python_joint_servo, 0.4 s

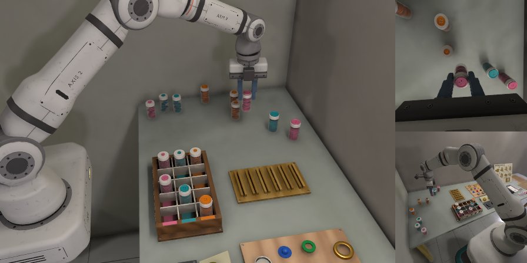R joints -23 48 70 0 61 -52, 677 261 115, 1 0 -100, 97 -26 1, 30. Torso joints 464. Base. Camera 347 -622 704, 14 78 -61, 97 -22 -5
arm.servo_j([-0.401, 0.846, 1.226, -0.005, 1.059, -0.910])
arm.gripper.move(0.030)
torso.move(0.464)
base.move(0.000, 0.000, 0.000)

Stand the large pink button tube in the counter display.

arm.servo_j([-0.351, 0.590, 1.525, -0.001, 1.022, -0.856])
arm.gripper.move(0.025)
